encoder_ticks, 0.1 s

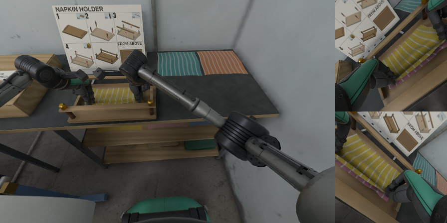R joints 59 0 -55 81 20 -91 49, 542 85 48, -15 -1 -99, 98 10 -15, 0, tips 16 39 125, 25 47 125, 4 47 126, -10 43 56, -22 42 51. L joints 46 58 -39 103 55 -72 26, 537 287 47, -15 1 -99, -98 11 15, 0, tips 13 -41 126, 23 -52 126, 3 -52 126, -10 -43 56, -22 -42 51. Torso joints 225. Base. Head -4 44. Camera 144 -5 468, 61 -5 -79, -7 -100 1
2716,2052,1425,2966,2273,1013,2607,0,16,39,125,25,47,125,4,47,126,-10,43,56,-22,42,51,2566,2709,1609,3222,2672,1224,2344,0,13,-41,126,23,-52,126,3,-52,126,-10,-43,56,-22,-42,51,225,0,0,2048,2003,2549

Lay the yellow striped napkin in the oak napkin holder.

2727,2048,1433,2963,2279,1003,2600,0,18,63,115,20,37,121,5,36,120,-11,43,56,-21,41,51,2580,2706,1613,3217,2679,1210,2336,0,18,-70,115,20,-39,121,5,-40,120,-10,-43,56,-21,-41,51,225,0,0,2048,2003,2549
